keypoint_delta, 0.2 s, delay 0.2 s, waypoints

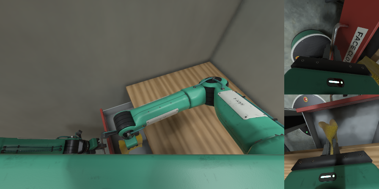R -57 637 169, 2 100 -4, -39 4 92, 9. L -238 813 183, 52 83 19, 77 -55 32, 12. Base. Head 0 54. Camera 1512, 0 82 58, 100 0 0

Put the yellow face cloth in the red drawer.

R489575524513492471517499462 L501500501490508496508494503 B500500500
